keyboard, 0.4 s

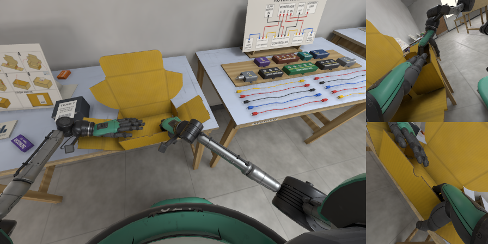R -63 546 321, -8 99 10, -63 -13 77, 69, tips 15 5 125, 20 88 125, 4 89 125, -12 90 122, -28 93 108. L -248 543 293, 46 89 -3, -84 42 -35, 29, tips 55 -104 74, 27 -144 97, 4 -153 102, -18 -145 97, -40 -123 85. Base. Head -5 50. Camera 1337, 0 81 59, 100 0 0

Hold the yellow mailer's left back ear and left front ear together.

R> r2 s1 z9 index 1 2 0 ring 0 0 -1 L> s1 thumb 2 1 0 little 1 -1 -1
